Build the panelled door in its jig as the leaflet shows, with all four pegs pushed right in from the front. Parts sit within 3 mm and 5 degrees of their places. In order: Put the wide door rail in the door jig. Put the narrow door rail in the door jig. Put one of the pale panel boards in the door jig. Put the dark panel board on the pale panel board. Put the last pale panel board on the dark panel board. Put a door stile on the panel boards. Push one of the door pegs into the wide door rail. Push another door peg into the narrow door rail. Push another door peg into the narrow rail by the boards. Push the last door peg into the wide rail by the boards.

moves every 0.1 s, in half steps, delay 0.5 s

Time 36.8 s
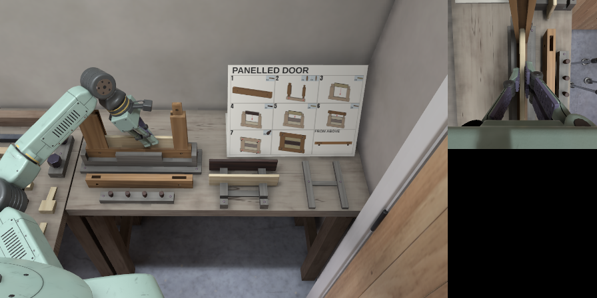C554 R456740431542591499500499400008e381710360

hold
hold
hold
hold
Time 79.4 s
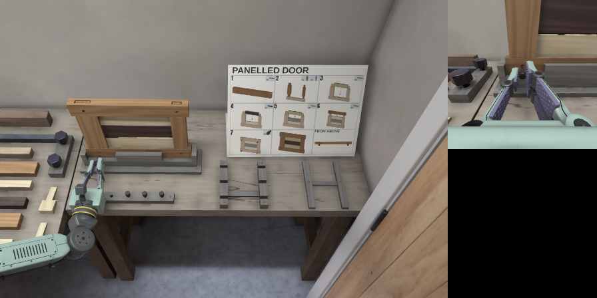C554 R416754414500503600600501500012e359702304

hold
R499498504
R501498508502500499500
R500498513
R501500515
R500500517
R499500520
R498500524
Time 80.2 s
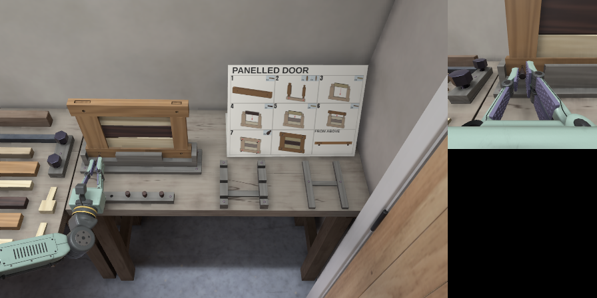C554 R416754415500503600600501500012e359702304

R498500530
R498500530
R499500526
hold
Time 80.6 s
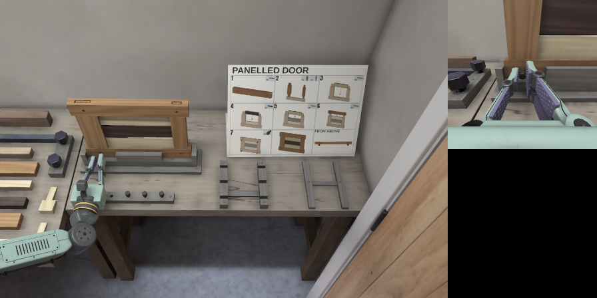C554 R416754418500502600600500500012e360703306

hold
R498500507
R499500504502500499510
hold
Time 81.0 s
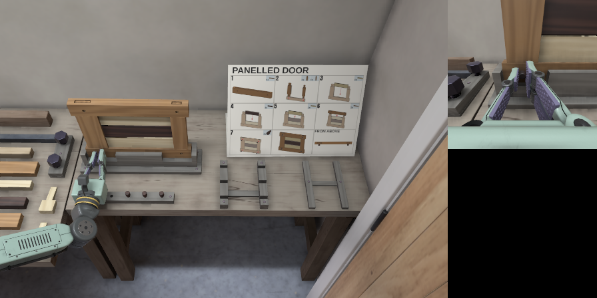C554 R416754422500502600600500500012e361704308

R499500503
hold
hold
hold
R498500488500498500505
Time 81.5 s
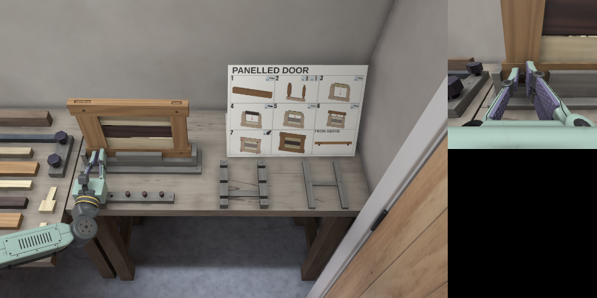C554 R416754423500502600600500500013e361704309

R499500475497498499500
R507500466493496498500
R517500464487494500500e504464501
R533500467477494500500
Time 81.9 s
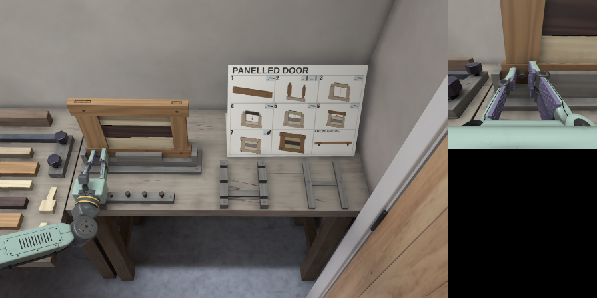C554 R416754423500501600600500500022e361705309

R545500471468494499500
R552500475463494498500
R555500476461494497504e532438524
R553498476463496497500e525458516
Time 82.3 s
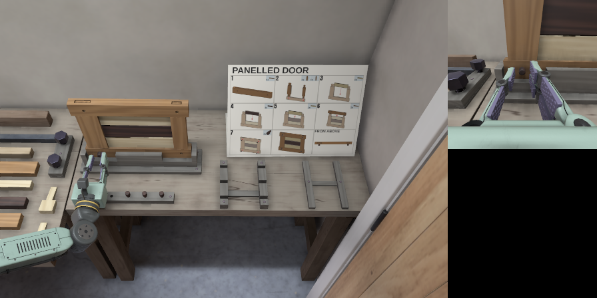C554 R417754418498505600600499502027e360703307

R552498479463496497500e523468517
R550496480463496497500e523472517
R551494482463498497500e524478519
R549494482463498497500e523486522
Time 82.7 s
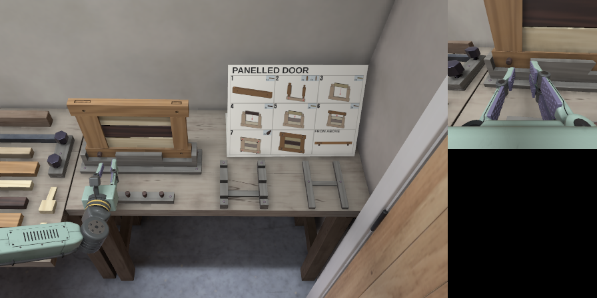C554 R427754412494527596600500507027e365690311

R548494485463498497500e522496526
R548492487460498495500e522506530
R546492487462500495500e521516533
R545494490462500495500e520526537
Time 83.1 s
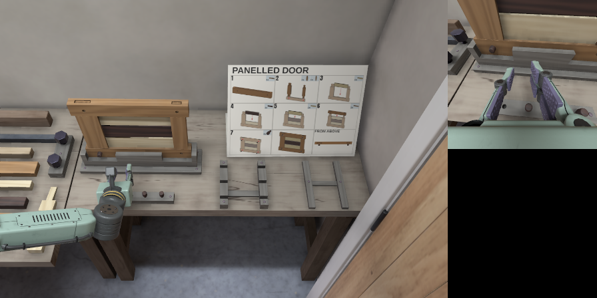C554 R438753407492553585600500509031e371682315

R542496491463502497500e523532540
R540498492463502497500e527524539
R537500491463502497500e533512537
R533504492463504497500e536508536
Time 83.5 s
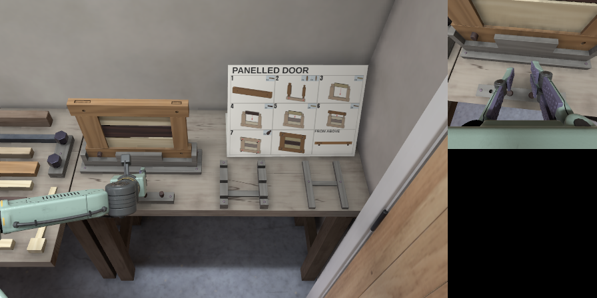C554 R448751404493574567599500510031e375681320

R531508493463506497500e536514536
R525512493465506498500e536516534
R521514492465506498500e535518532
R516516492465506498500
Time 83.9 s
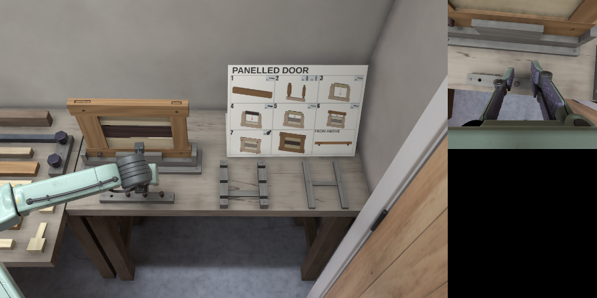C554 R457750402496589545600500509031e381686328

R512518493466506500500
R507516495475504501500
R503510497483502500500
hold
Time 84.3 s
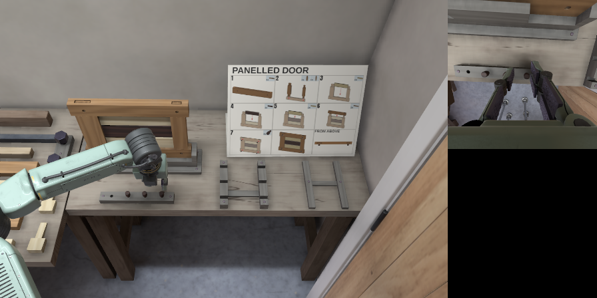C554 R463752400499598519600500505031e388689336

hold
hold
R500508500
R499516498
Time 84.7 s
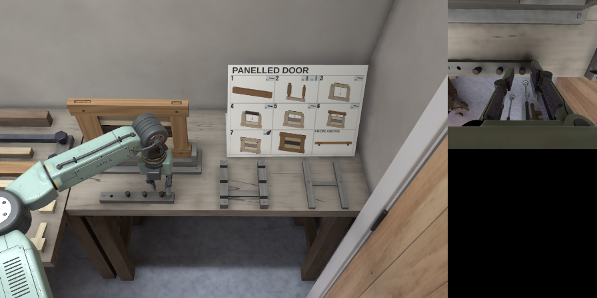C554 R465755399500600497600500501031e396694342

R499522498502502499500
R499522498502502499468e495504498
R499516498
R499510498
hold
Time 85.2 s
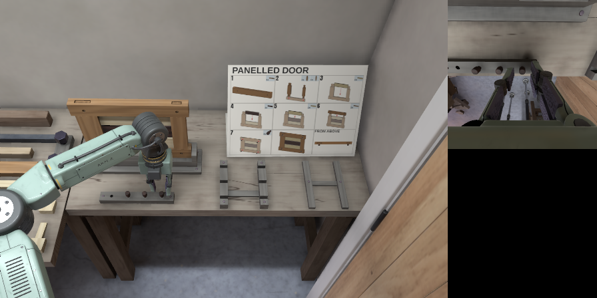C554 R465756399500600495600500501031e396695343

hold
hold
hold
hold
